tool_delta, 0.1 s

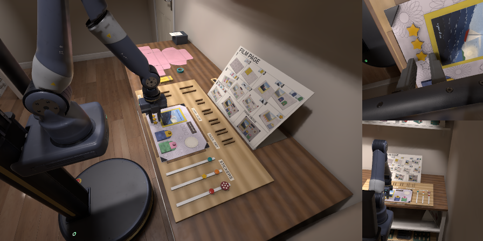R -112 548 539, 0 100 0, 94 0 35, 24. Base. Camera 594, 1 72 70, 100 -1 0

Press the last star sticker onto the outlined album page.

R467510481500500500500 B500500500
